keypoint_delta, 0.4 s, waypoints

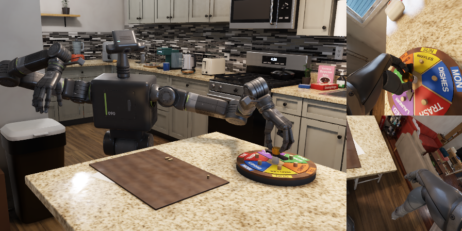R -464 291 1329, 0 100 0, -20 0 -98, 96, tips 15 -12 123, 21 106 124, 4 106 125, -13 107 122, -28 104 102. L 373 397 1182, 0 100 1, -75 0 66, 28, tips 18 -25 124, 24 -67 126, 6 -67 125, -11 -43 56, -22 -41 51. Base. Camera 484, 0 23 97, 100 -1 0

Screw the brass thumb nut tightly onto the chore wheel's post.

R500500501 L500459501490499508509499491t498507500i499492500m500492500r500501502l501502503 B500500500
